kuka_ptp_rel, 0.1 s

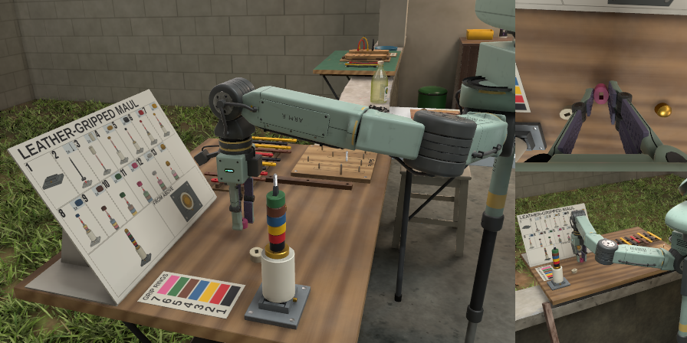R joints -57 101 84 84 79 97 -11, 777 139 45, 0 0 -100, -30 -95 0, 23. Torso joints 607. Base. Camera 735 983 492, 0 -92 -38, -100 1 -4

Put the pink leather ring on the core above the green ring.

PTP_REL {A1 -0.81, A2 1.55, A3 -0.95, A4 -1.22, A5 -1.24, A6 1.30, A7 -2.55}
GRIP(14.3)
